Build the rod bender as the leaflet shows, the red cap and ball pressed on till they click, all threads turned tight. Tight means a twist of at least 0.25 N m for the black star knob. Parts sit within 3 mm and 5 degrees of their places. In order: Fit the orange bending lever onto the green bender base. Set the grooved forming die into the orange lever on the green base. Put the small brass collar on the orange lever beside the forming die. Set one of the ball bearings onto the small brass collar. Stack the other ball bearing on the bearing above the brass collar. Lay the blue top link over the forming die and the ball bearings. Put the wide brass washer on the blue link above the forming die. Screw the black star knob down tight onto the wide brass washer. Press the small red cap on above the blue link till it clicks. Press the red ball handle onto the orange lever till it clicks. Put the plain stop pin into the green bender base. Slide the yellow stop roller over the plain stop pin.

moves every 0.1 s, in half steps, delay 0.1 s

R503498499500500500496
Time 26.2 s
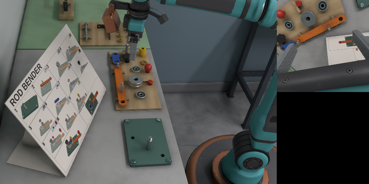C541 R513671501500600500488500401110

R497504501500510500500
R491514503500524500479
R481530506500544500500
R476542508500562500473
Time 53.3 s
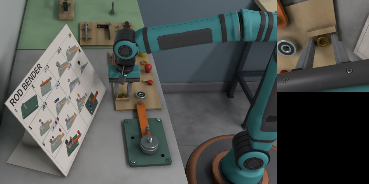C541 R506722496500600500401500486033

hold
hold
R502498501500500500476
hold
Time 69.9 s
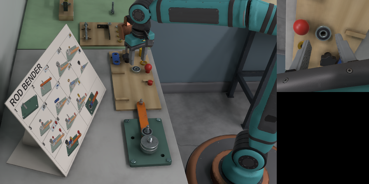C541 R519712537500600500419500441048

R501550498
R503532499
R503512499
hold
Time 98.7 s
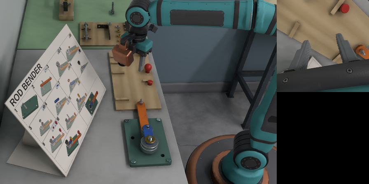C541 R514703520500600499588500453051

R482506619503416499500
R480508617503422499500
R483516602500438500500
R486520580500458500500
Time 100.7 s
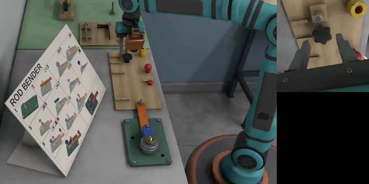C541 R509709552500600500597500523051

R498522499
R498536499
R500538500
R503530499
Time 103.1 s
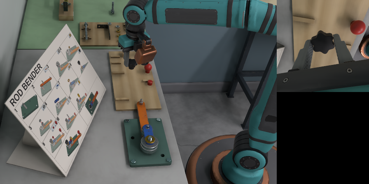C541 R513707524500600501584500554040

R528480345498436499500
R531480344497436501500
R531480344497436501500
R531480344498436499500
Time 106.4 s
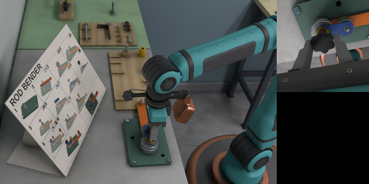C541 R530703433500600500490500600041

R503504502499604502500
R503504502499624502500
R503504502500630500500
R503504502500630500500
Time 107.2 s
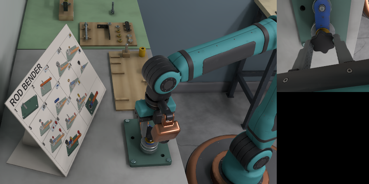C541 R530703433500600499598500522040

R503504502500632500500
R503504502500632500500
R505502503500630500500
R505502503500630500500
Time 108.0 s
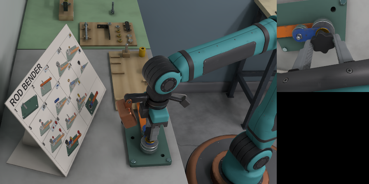C541 R529703433499600500515500401040

R506502502498630499500
R504502501498630499500
R504502501498632499500
R504502501498632499500
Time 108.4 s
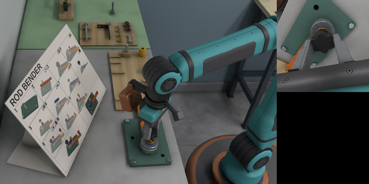C541 R529703433499600500439500421040

R504502501498632499500
R504502501498630499500
R504502501498630499500
R504502501497630501500
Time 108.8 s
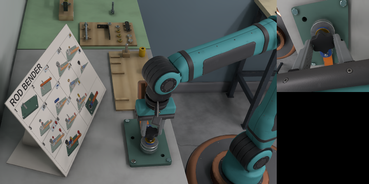C541 R529703433500600500400500491040

R504502501499628502500
R504502501499612502500
R504502501499592502500
R504502501499556502500
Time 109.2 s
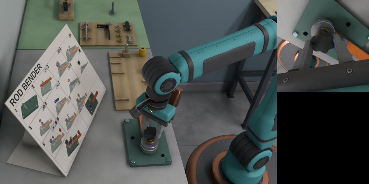C541 R530703433500600500421500561040

hold
hold
R503500502499502502500
hold
R503500502499498502512
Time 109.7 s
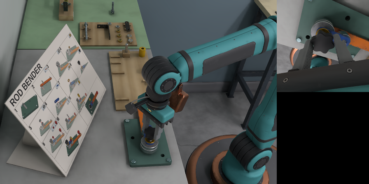C541 R530703433500600500433500574040

R504500501499484502500
R502496501499464502500
R500496500500430500500
R500496500500398500500
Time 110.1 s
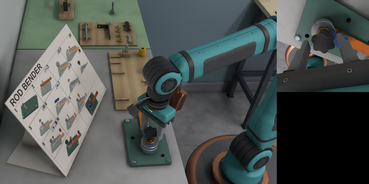C541 R530703433500600500423500564052

R502498501500378500500
R503496502500374500500
R503496502500372500500
R502498501500372500500
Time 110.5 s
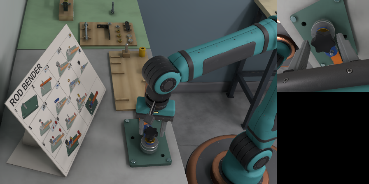C541 R530703434500600500400500495052

R503498499499372502500
R502498501499372502500
R502496501499372502500
R502498501500372500500
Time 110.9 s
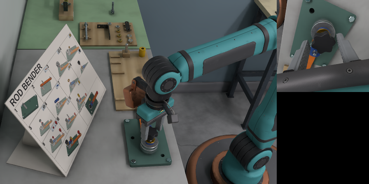C541 R530703433500600500435500424052

R502498501500372500500
R502498501500372500500
R502496501499372502500
R502498501499372502500
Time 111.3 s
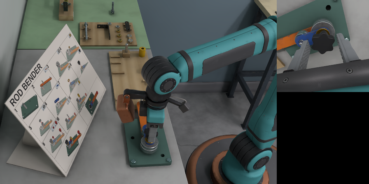C541 R530703433500600500510500400052

R503498502499372502500
R503498502500374500500
R502498501500374500500
R502498501500372500500
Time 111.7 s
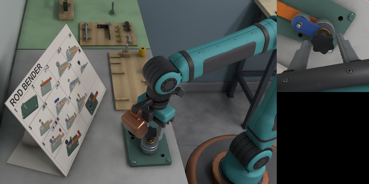C541 R530703433500600500578500438052

R502498501500372500500
R502496501500372500500
R502496501500372500500
R502498501500372500500
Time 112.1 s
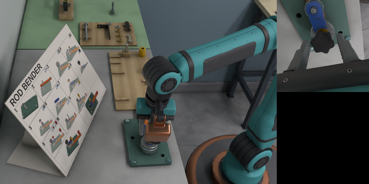C541 R530703433500600500599500514052

R502498501500372500500
R502498501500376500500
R502498501500390500500
R502498501500412500500
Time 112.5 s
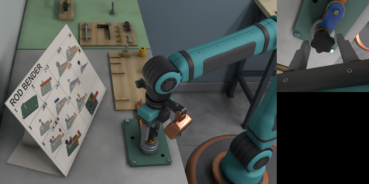C541 R530703433500600500559500580052

R503498502500446500500
hold
hold
hold
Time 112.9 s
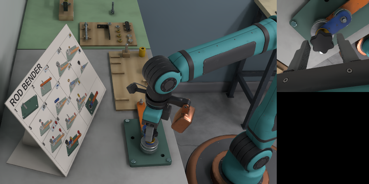C541 R530703434500600500531501595052

R503498499500516500474
R503498499500536500500
R502498501500572500500
R503498502500602500500
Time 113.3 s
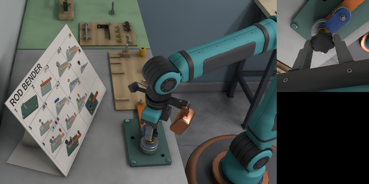C541 R530703433500600500543500590041

R503498502500624500500
R503498502500630500500
R503496502500630500500
R503496502500628500500
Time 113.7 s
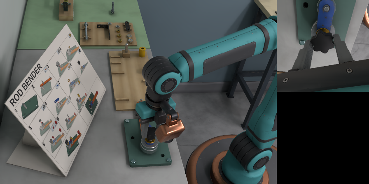C541 R530704433500600500593501536041

R503496502500628500500
R503496502500630500500
R503496502498630499500
R503496502498630499500
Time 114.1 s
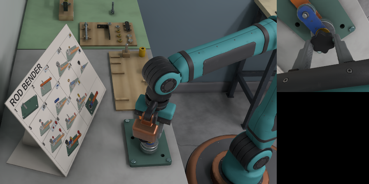C541 R529704433500600500591500458041

R503496502500628500500
R505496503498628499500
R505496503498628499500
R506496502500630500500
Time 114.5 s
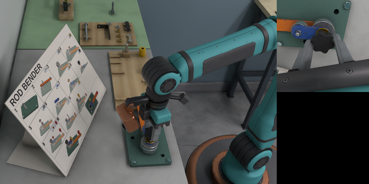C541 R529704433500600500533500405041

R504496501500630500500
R504496501500630500500
R504496501499628502500
R504496501499628502500
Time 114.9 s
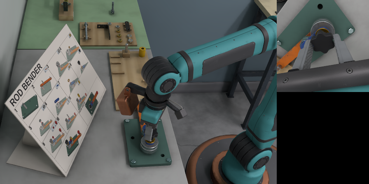C541 R529704433500600500454500411041

R504496501499630502500
R504496501499630502500
R504496501499630502500
R504496501499628502500
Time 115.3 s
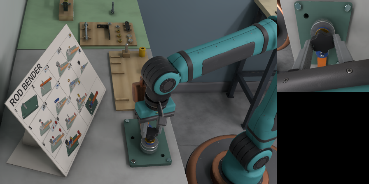C541 R529704434500600500404500472041

R504494501499628502500
R503494499499626502500
R503494499500612500500
R503494499500590500500
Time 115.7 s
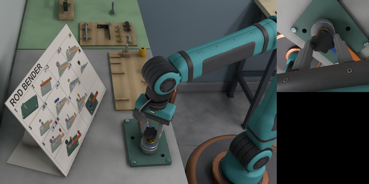C541 R530704433500600500413500549041

R503494499500554500500
hold
R502494501500506500500
hold
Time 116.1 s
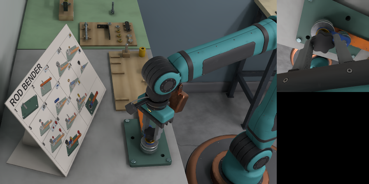C541 R530704433500600500433500574041

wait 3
R503492499
hold
R503490499
hold
hold
R502492501500484500512
R502494501500462500500
R502496501500426500500
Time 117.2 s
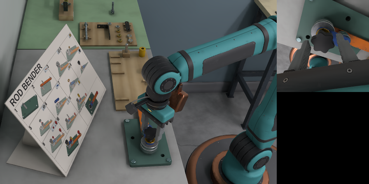C541 R530703433500600500429500571053

R502500501500398500500
R502498501499380502500
R502498501499374502500
R503498502501372503500
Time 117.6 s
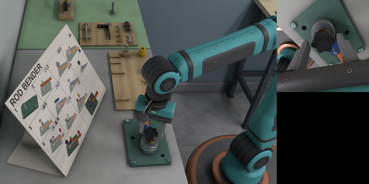C541 R530703433500600500401500516053

R503498502502372501500
R503498499502372501500
R503498499500372500500
R502498501500372500500
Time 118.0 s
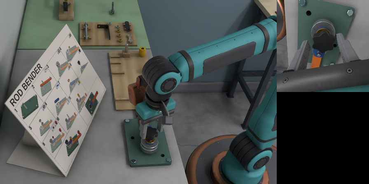C541 R530703433500600500421500439053

R503498502500372500500
R502498501500372500500
R502498501499372502500
R502496501499372502500
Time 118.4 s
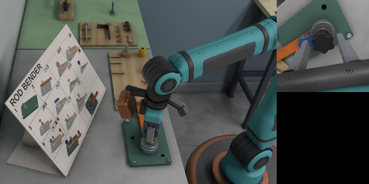C541 R530703433500600501489501401053

R503496502500372500500
R502498501500372500500
R502498501500372500500
R502498501500372500500
